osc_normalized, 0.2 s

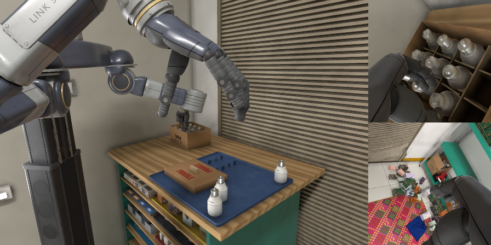R 482 -343 435, 0 0 -100, 100 0 0, 96, tips 15 -12 123, 21 106 124, 4 106 125, -13 107 122, -28 104 102. L 229 667 112, -5 -4 -100, 22 -98 3, 35, tips 15 -22 124, 24 -72 125, 6 -72 125, -10 -41 62, -21 -39 55. Base. Camera 539 -701 510, -22 94 -25, 98 21 -4

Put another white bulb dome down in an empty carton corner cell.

[-0.001, 0.003, 0.001, 0.000, 0.000, 0.000, -1.00, 0.000, 0.000, 0.000, 0.000, 0.000, 0.000, 0.000, 0.000, 0.000, 0.000, 0.000, 0.000, 0.000, 0.000, 0.000, 0.054, -0.116, 0.184, -0.003, -0.005, 0.008, 0.23, 0.000, 0.000, 0.000, 0.000, 0.000, 0.000, 0.000, 0.000, 0.000, 0.000, 0.000, 0.000, 0.000, 0.000, 0.000, 0.000, 0.000, 0.000]
